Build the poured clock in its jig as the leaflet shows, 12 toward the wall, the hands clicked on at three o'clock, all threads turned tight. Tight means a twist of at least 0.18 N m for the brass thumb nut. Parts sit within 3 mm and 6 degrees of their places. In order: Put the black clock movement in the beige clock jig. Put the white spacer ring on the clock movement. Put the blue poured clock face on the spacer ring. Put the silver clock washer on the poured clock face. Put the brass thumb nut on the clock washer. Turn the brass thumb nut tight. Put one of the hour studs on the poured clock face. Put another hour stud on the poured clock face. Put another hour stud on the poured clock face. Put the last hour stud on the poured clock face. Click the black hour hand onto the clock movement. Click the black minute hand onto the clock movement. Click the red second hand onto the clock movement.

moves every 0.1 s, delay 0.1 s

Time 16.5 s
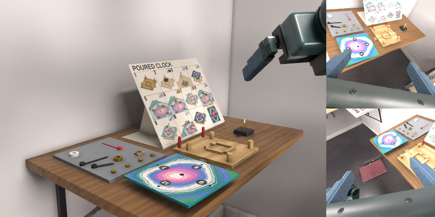C513 R611519456421547461455500590110e685560463 L548513375485550585598495521110e558540275

hold
R500498500 L500498500
R500492500e500491500 L500492500e500492500
R500483500e500483500 L500483500e500483500
R500476500e500477502 L500476500e499477501
R500474500e499475505 L500474500e497475502
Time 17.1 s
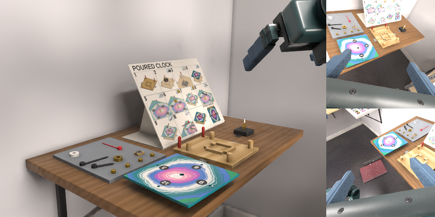C513 R611513456421547461456500590110e685556463 L548508375485550585598495521110e557536276

R500477500e500477503 L500477500e498477501
R500480500e500480500 L500480500e500480500
R500480500e500480499 L500480500e501481500
R500479500e500479499 L500479500e501479500
R500479500e500479499 L500479500e500478499
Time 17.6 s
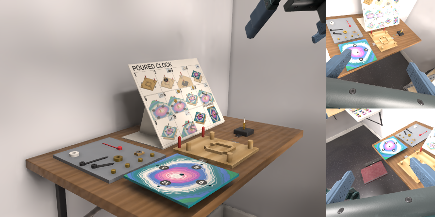C513 R611501456421547461455500590110e684544464 L548496375485550585598495521110e556524276

R500482500e500482497 L500482500e502481498
R500488500e500487493 L500488500e504486498
R500496500e501494495
hold
hold
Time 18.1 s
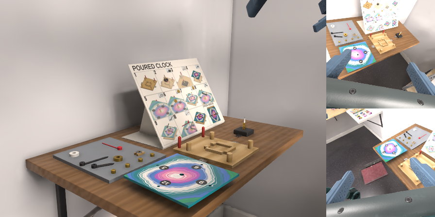C513 R611495456421547461455500590110e685536462 L548490375485550585598495521110e558516275

hold
hold
B502500498
B510499493
B523496484
B536494475
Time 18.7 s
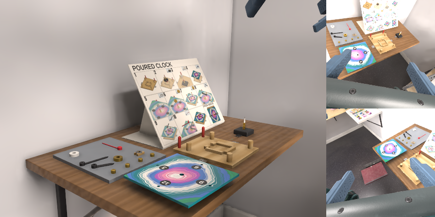C513 R611495457420547461456500590110e684536463 L547489376485550585598495520110e556516277

B547492467
B556491461
B562489457
B565488454
B564488454
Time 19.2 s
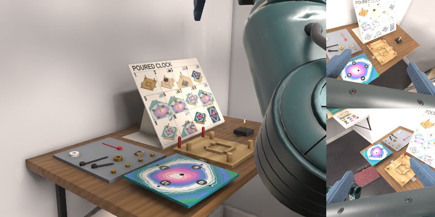C513 R602495475416547472468500595110e675536472 L528489402496550586600495508110e525516303

B562489456
B557490460
B549492465
B539494471
B528496480
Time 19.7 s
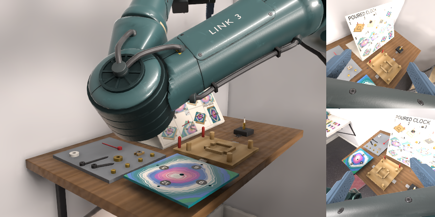C513 R594495497413547484481500598110e666536484 L511490436508550586600494493110e491516341

B515497489
B505497496
B501492498
B502484496
B504476493
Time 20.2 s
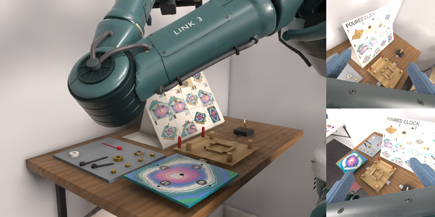C513 R593495506412547488487500599110e665536488 L507489449513550586599495488110e484516352

B505471492
B506470491
B506472492
B505476493
B503483495
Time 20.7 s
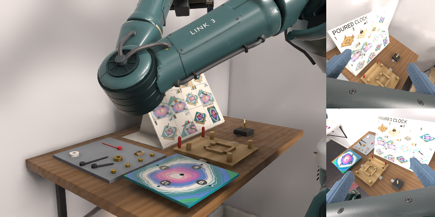C513 R604495518412547491489500599110e675536499 L516489464515550585599495485110e491516368

B501492497
hold
hold
hold
hold
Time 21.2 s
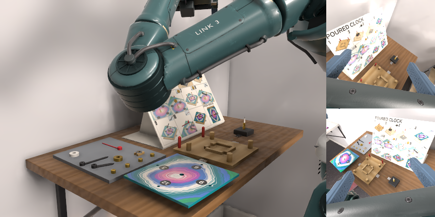C513 R607495522412547492490500600110e678536502 L519489468516550585599495484110e493516373

hold
hold
R487501498501495500466 L500511501496497499500
R473502497502490499500 L501523502490494497500
R458504495502484499500 L502537502485491495500
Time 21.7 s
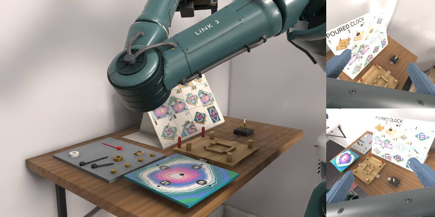C513 R605495522412547490488499599106e678536503 L519491469515552584599494486110e493516373

R448505493503480499500 L501546501481489494500
R446510491504479498500 L498549496480486495500
R449516490505480496500 L494548492481485496500
R452524488506482493500e472483534 L491548486483483497500
R454531487508483491500e460491530 L488548481483482498500
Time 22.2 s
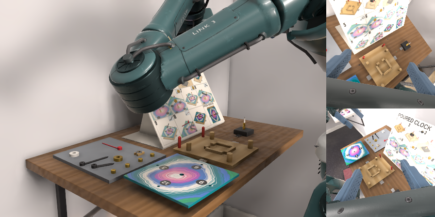C513 R581500517422552464455495589076e674524521 L518514468505575566598484511110e493518375

R461541490509485489500e460497522 L485548476483480499500
R471552496510487487500e467501513 L482548472483479500500
R483560502512489485500e475504506 L481546467485478501500
R491563506513490484500 L480542463486477502500
R503562513512493484500 L483538467489481502500
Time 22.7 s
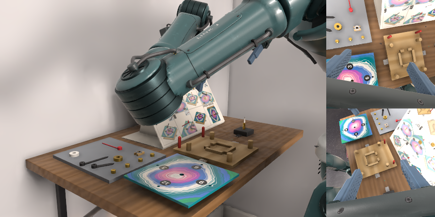C513 R563523514447573456432494573076e656523530 L510539455487591539586491550110e497521368

R516558521511496485500 L488535476492486501500
R527555526511497486500 L494530486495492501500
R530552527511497487500 L498523494
R525548523509498489500 L499514498
R518542516506499491500 L500505500
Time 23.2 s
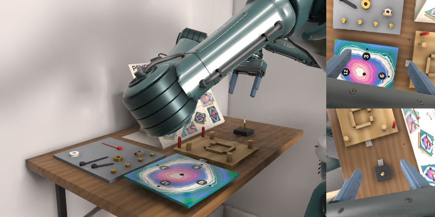C513 R571554524472591470425499566076e658522530 L505557443478595523573500569110e501522359

R511534510504500495500
R504525504502500498500e501508494
R501515501 L500500501
R499506500
hold
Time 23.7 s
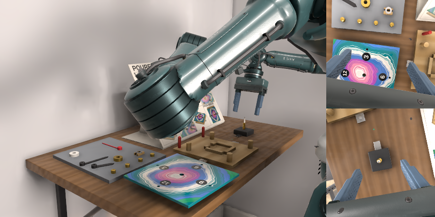C513 R576570529480595475424501565076e660524528 L505558443478595523573500568110e501523359

hold
R500500499
R499507498
R498515496
R497522493500500501500
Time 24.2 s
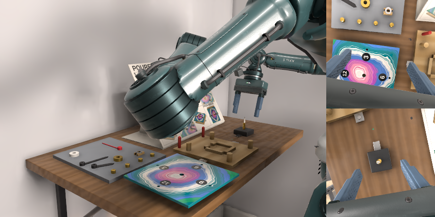C513 R576572528480595475424501565076e660525527 L504558444478595523573500568110e501523359

R497525493
R498523494
R499519496500501500500
R499514498
R499509499
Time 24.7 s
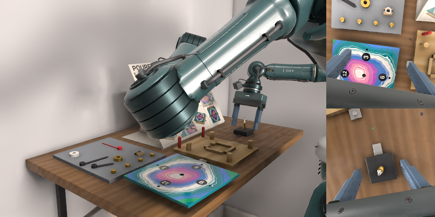C513 R575583526479595475424500565076e660529524 L504558444478595523573500568110e501523359

R500505500
hold
hold
R500499500500500500460
R500499500500500500460
R500500500500500500460
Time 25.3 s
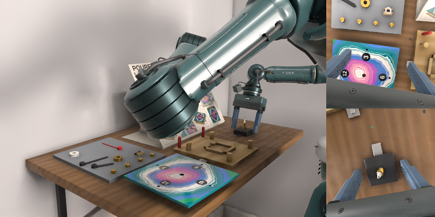C513 R575585525479595475424500565076e660530524 L504558444478595523573500568110e501523359

R500500500500500500460
R500500500500500500460
R500500500500500500490
R500500500500500500490
R500500500500500500490
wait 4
R500487500
